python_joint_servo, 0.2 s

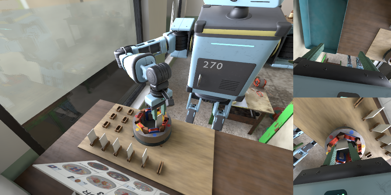R joints 90 51 -75 112 -96 96 1, 431 -237 1026, 1 2 -100, 86 -50 0, 39. L joints 116 45 -77 70 -88 115 -154, 530 371 1228, 0 0 -100, 0 -100 0, 110. Torso joints 498. Base. Camera 840 -101 1474, -71 -33 -63, -39 92 -5
right.servo_j([1.564, 0.884, -1.313, 1.961, -1.671, 1.678, 0.009])
right.gripper.move(0.039)
left.servo_j([2.022, 0.793, -1.338, 1.226, -1.540, 2.003, -2.682])
left.gripper.move(0.110)
torso.move(0.498)
base.move(0.000, 0.000, 0.000)

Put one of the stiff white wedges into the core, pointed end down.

right.servo_j([1.538, 0.885, -1.325, 1.959, -1.698, 1.652, 0.004])
right.gripper.move(0.031)
